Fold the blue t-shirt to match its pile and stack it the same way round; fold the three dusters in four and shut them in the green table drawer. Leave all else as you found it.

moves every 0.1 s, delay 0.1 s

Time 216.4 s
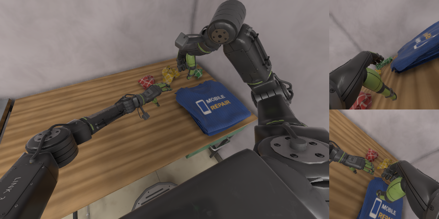C553 R521576353500600500457500590040t515520624i521574625m504575625r488575621l472577609e590576321 L502629372551574543443567452096t515512623i521395624m504393625r487393622l472396602e428583280 E475552

L492499490 B504489501
L491499489 B504488501
R499498498 L489498488 B505487500
L489498487 B505486500
L489499488 B505485501
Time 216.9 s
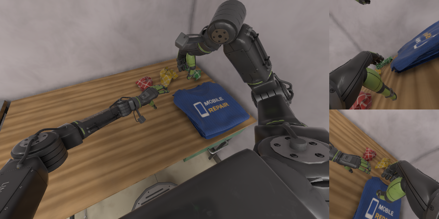C553 R521576353500600500457500590040t515520624i521574625m504575625r488575621l472577609e589576321 L498629367551574543443567452096t515512623i521395624m504393625r487393622l472396602e420584276 E475552

L489499488 B505485501
L489498487 B506485500
L488499488 B506485500
L489499489 B505486500
L491499489 B504488501
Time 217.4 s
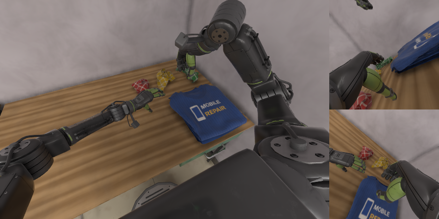C553 R521576353500600500457500590040t515520624i521574625m504575625r488575621l472577609e589576321 L492629361551574544443567452096t515512623i521395624m504393625r487393622l472396602e412585272 E475552

L492498489 B504489501
L492498490 B504490500
L494499493 B503492500
L495500495 B502494500
L497499495 B502496500
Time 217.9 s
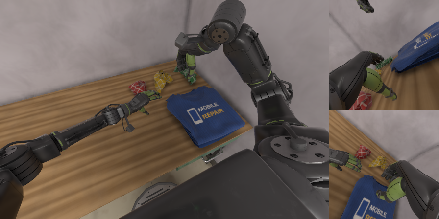C553 R521576353500600500457500590040t515520624i521574625m504575625r488575621l472577609e589576321 L488629357551574543443567452096t515512623i521395624m504393625r487393622l472396602e406585268 E475552

L498498496
hold
hold
hold
hold
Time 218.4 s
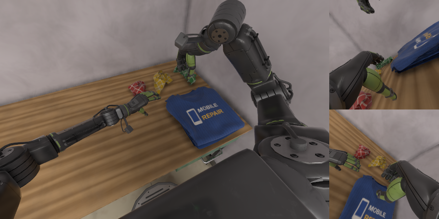C553 R521576353500600500457500590040t515520624i521574625m504575625r488575621l472577609e589576321 L487629356551574543443567452096t515512623i521395624m504393625r487393622l472396602e406585267 E475552

L504499501501500499500
L508498502502501498500
L513498504503502497500
L516497506503502496500
L518498507503501495500
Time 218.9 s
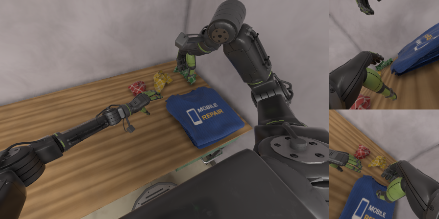C553 R521576353500600500457500590040t515520624i521574625m504575625r488575621l472577609e589576321 L491629357554572544444570455096t515512623i521395624m504393625r487393622l472396602e409587268 E475552

L518498507504501495500
L518498506504502496500
L517497506504502496500
L514498505503501496500
L510499503502501497500
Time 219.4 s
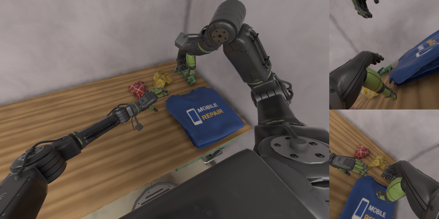C553 R521576353500600500457500590040t515520624i521574625m504575625r488575621l472577609e589576321 L500628362561564547449577461096t515512623i521395624m504393625r487393622l472396602e419592271 E475552

L505498501
hold
hold
L500499499
L502499500
L505499501
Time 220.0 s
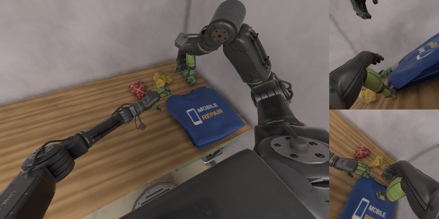C553 R521576353500600500457500590040t515520624i521574625m504575625r488575621l472577609e589576321 L503628363563562547451579463096t515512623i521395624m504393625r487393622l472396602e423593272 E475552

L507498501
L507498500
L506499501
L506499501
L507498501
